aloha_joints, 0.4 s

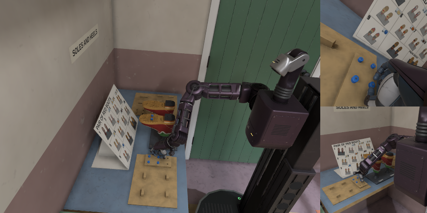R joints 87 13 -125 90 46 -67 120, 538 -29 778, 0 0 -100, 94 -34 0, 10, tips 14 23 90, 15 56 92, 5 36 62, -8 34 56, -18 33 50. Torso joints 629. Base. Camera 533 808 1676, 1 -83 -56, -100 -6 6
[1.519, 0.226, -2.185, 1.578, 0.803, -1.176, 2.088, 0.13, 0.014, 0.023, 0.090, 0.015, 0.056, 0.092, 0.005, 0.036, 0.062, -0.008, 0.034, 0.056, -0.018, 0.033, 0.050, 0.629, 0.000, 0.000, 0.000]

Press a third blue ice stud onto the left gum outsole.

[1.510, 0.225, -2.187, 1.569, 0.794, -1.172, 2.090, 0.08, 0.014, 0.028, 0.090, 0.015, 0.051, 0.091, 0.005, 0.036, 0.062, -0.009, 0.033, 0.055, -0.018, 0.033, 0.050, 0.629, 0.000, 0.000, 0.000]
